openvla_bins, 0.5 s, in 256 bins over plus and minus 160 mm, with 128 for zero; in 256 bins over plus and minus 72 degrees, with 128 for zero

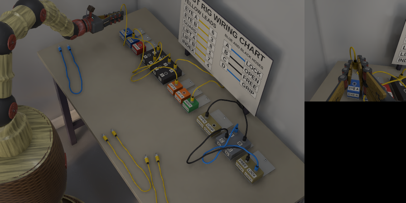R -163 -417 2050, 74 -36 56, 66 53 -53, 13. Base. Camera 1502, 1 -63 -78

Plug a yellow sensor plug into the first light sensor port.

145 147 177 136 137 137 0 128 128 128
